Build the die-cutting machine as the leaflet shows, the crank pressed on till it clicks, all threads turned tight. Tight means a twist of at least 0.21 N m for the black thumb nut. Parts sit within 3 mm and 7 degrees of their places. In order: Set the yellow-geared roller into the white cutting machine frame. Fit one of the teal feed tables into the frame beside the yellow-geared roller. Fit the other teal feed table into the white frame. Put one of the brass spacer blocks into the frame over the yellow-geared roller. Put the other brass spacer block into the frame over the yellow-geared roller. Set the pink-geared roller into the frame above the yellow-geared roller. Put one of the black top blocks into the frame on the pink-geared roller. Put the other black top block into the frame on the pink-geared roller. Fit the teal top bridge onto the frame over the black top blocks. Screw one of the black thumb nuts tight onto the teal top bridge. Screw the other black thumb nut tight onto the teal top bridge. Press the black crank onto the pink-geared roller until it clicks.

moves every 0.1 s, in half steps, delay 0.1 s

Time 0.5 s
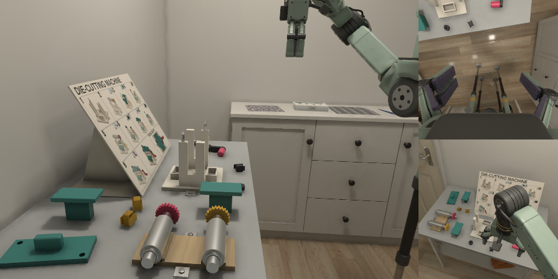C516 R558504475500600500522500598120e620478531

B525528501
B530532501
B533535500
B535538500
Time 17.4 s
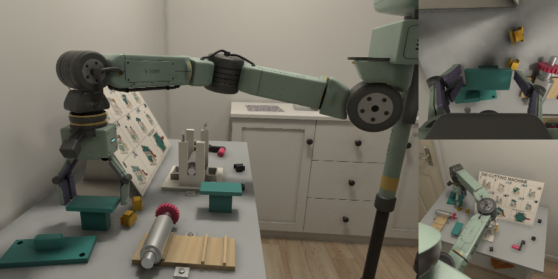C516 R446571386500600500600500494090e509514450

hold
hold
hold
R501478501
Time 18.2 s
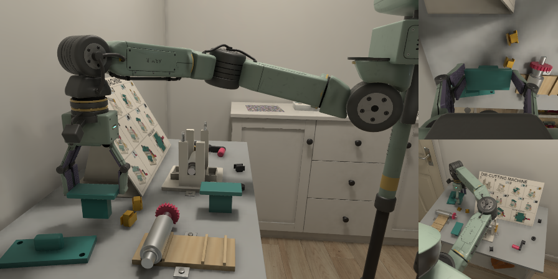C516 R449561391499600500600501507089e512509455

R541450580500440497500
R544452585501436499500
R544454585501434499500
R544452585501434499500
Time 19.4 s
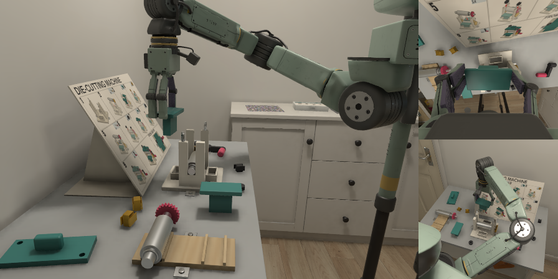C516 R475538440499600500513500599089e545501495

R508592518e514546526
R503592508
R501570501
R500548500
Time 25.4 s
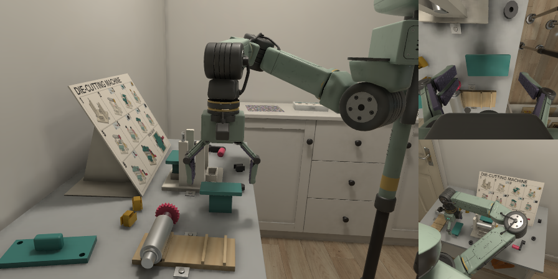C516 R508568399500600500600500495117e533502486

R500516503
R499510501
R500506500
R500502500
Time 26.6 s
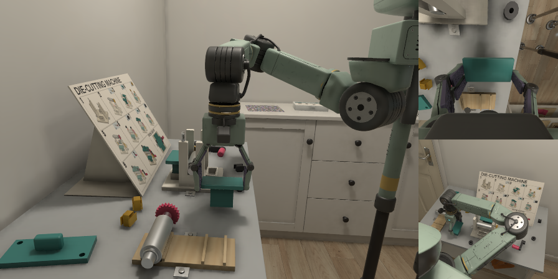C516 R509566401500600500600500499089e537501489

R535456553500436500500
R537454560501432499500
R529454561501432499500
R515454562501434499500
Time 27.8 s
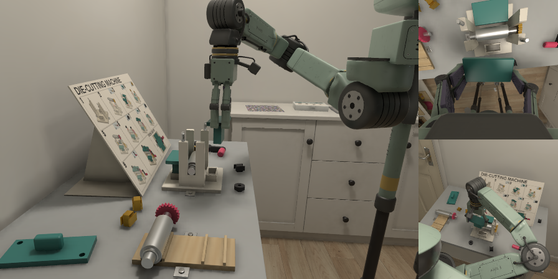C516 R508545440500600500509500600089e564505507

R487582515
R496572504
R500548500
R501528499
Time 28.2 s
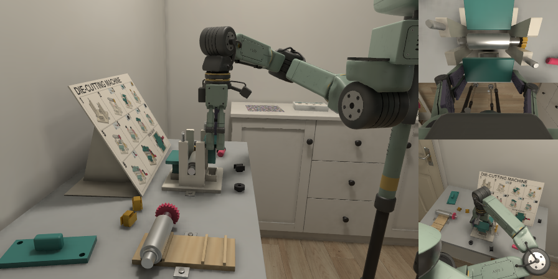C516 R506560442501600500508500600089e564513509

R500516500
R501510501
hold
hold
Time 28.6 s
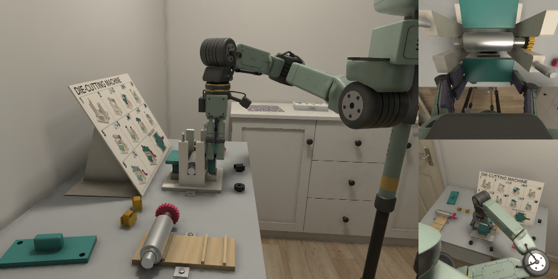C516 R506563442500600500508500600089e564514510

hold
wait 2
R500502500
R497506500500498500500
R497508500
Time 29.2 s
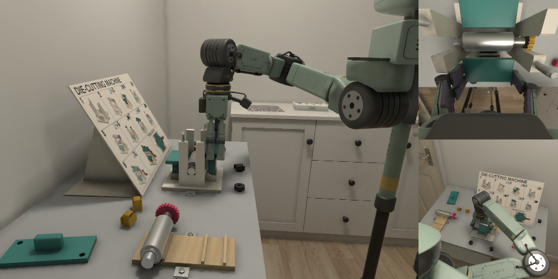C516 R506564442500600500507500600089e564514510

R500510500
R500512500
R500510500
R501510499
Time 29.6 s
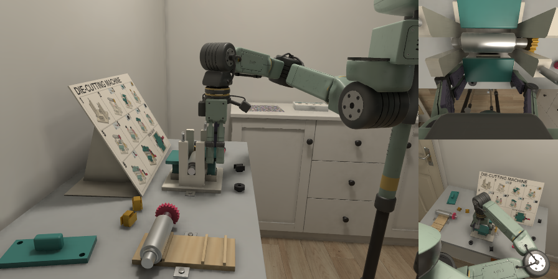C516 R506566442500600500507500600089e564516510

R500510500
R500510500
R500510500
R500508500
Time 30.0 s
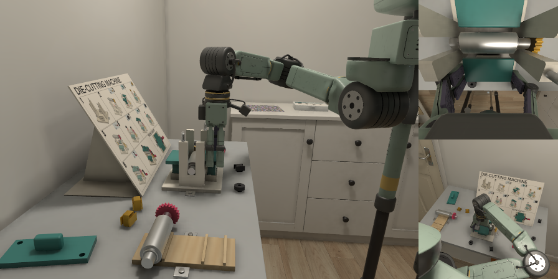C516 R506568442500600500507500600089e564517510

hold
hold
R500500500500500500510
hold
hold
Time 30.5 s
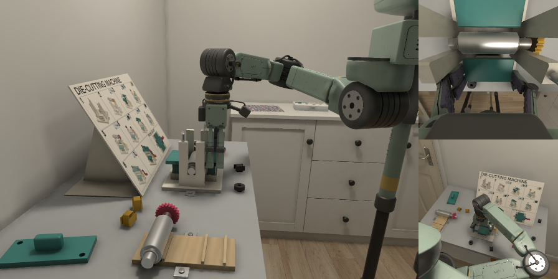C516 R506569442500600500507500600093e564517510

hold
hold
hold
R506492500
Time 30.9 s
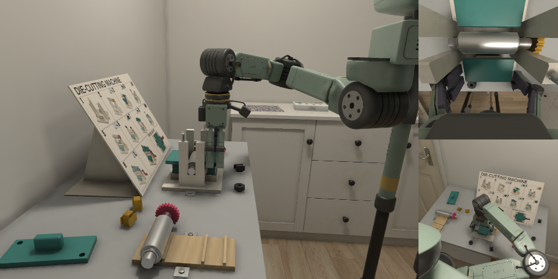C516 R506568442500600500507500600100e564517510

R517476499
R527464494500502500500
R533458481500506500500
R531468466500518500500
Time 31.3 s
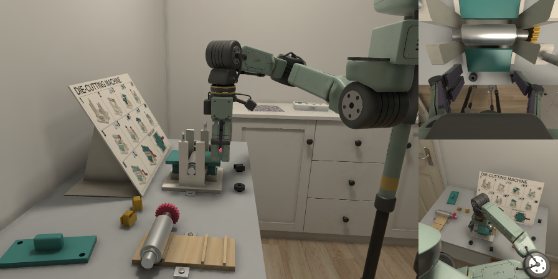C516 R511562440500600500509500600100e566513510

R523490451500542500500
R512506436499560499500
R495514425500566497500
R468516425500564500500
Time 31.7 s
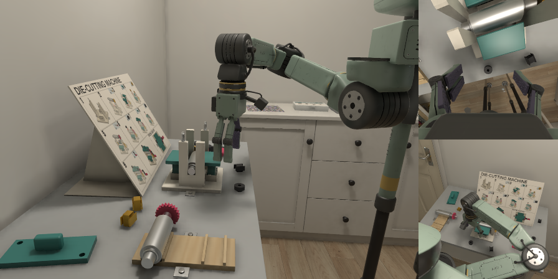C516 R513562426500600500547499588100e557505504

R438514434500558500500
R415512442499552501500
R403512453499546501500
R400510461499538501500
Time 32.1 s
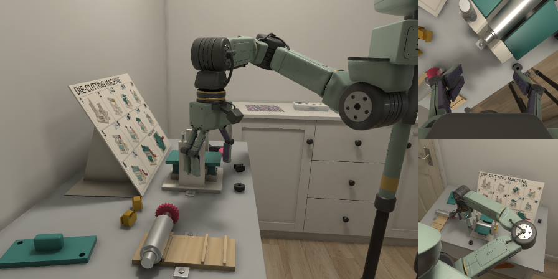C516 R497564414501600501578499563100e541500492

R396508466499534501500
R398508470499532501500
R398510470499532501500
R404510473500530503460
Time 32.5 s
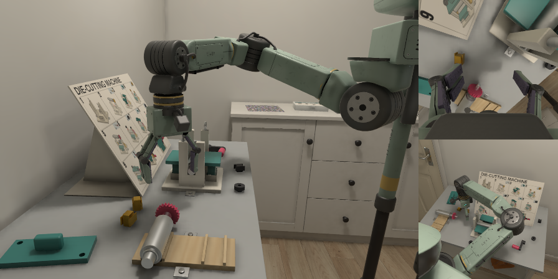C516 R474566406501600500591499541100e527502479

R422510479500524503460
R445512486500518503460
R470518495500508503460
R486518498499502501460
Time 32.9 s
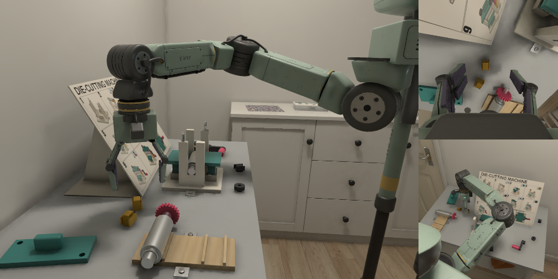C516 R462569403501600500596499528080e521504471

R494514500499500501500
R500508500
R501504501
hold
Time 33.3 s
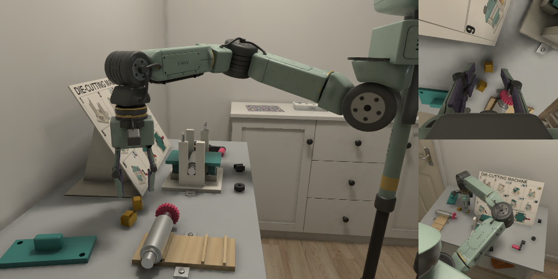C516 R461571402500600500596500528048e520505471

hold
hold
R500512500
R500524500
R501526499
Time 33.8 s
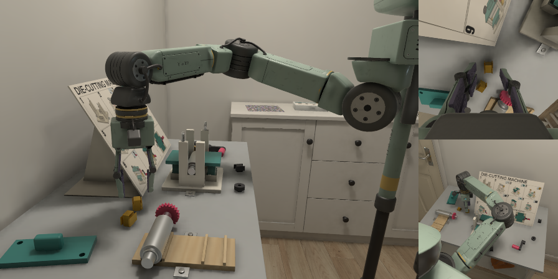C516 R461573403500600500596500528048e520506471

R501522499500500500463
R500516500
R500512500
hold
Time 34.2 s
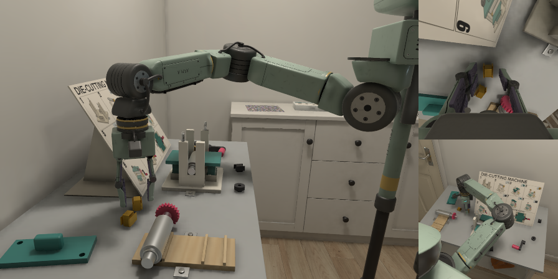C516 R462577402500600500596500528039e520508471

hold
hold
hold
hold
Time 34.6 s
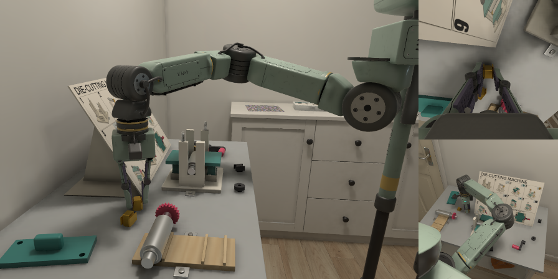C516 R462578402500600500596500528021e520508471

hold
R500478500
R500452503
R502426513
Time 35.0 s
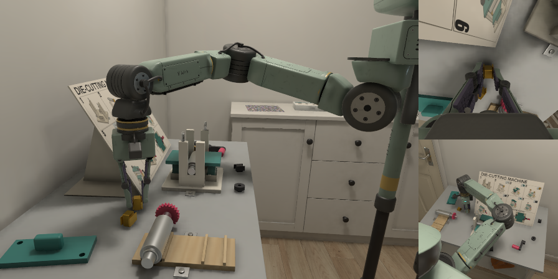C516 R461575402500600500596500528020e520506471

R503414527500496500500
R506424551500472500500
R508446572501446499500
R513458590501436499500
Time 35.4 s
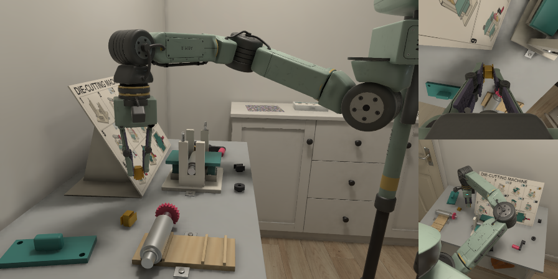C516 R463558411500600500591500542020e527500477

R521464594500440500500
R532466593500442500500
R546468592501442499500e564494560
R557470586501444499500
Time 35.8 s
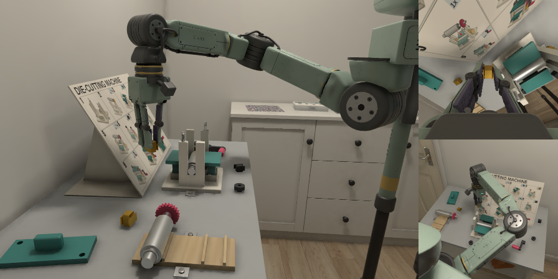C516 R468550431499600500563501578020e540500491

R565472580501448499500
R571474574501450499500
R572474570501454499500
R564478560500458497500
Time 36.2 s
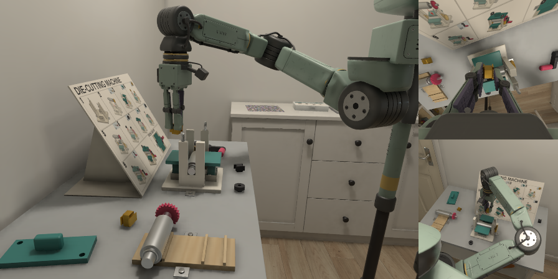C516 R483544449499600500528500596020e557501503

R549488544500466497500
R528504525501482499500
R515514513501494499500
R506514505
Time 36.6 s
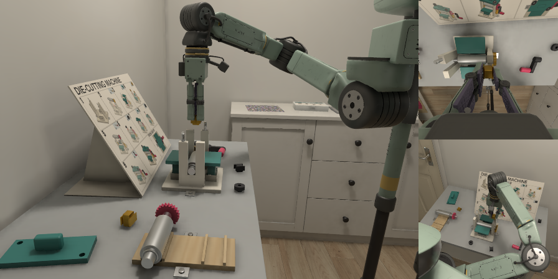C516 R492542457500600500508500600020e565504507

R501510501
hold
hold
hold
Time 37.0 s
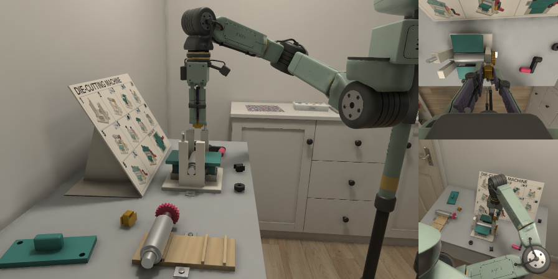C516 R493544458500600500508500600020e565505508

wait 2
R497506500
R497512500
R497518500
R500520500
R500530500
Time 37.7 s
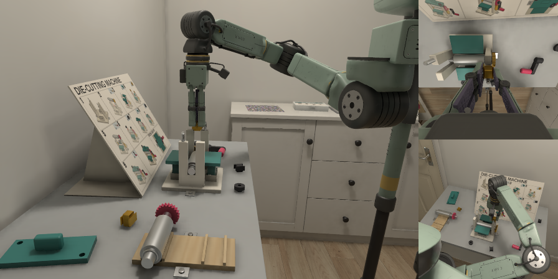C516 R492547458500600500508500600020e565506508

R500538500
R500542500
R500542500
R500538500
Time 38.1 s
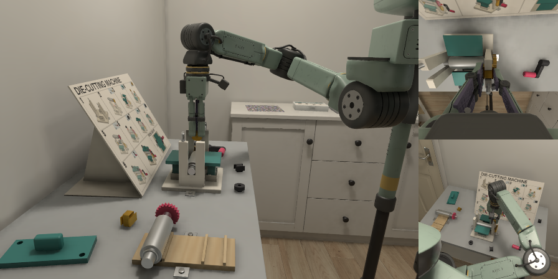C516 R492556458500600500508500600020e565511509

R500534500
R500522500
R500512500
R500506500
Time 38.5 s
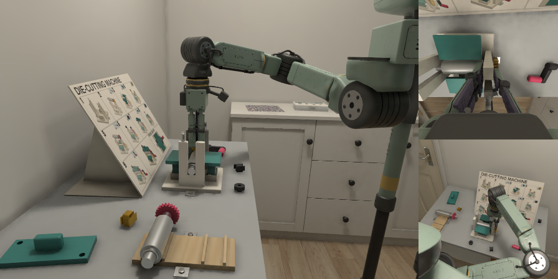C516 R492562458500600500508500600020e565514510

hold
hold
R500502500500500500510
R500502500500500500509
hold
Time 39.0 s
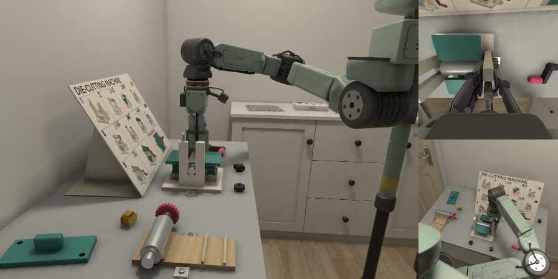C516 R492562458500600500508499600023e565514510

hold
R500488500
R500468500
R499448499
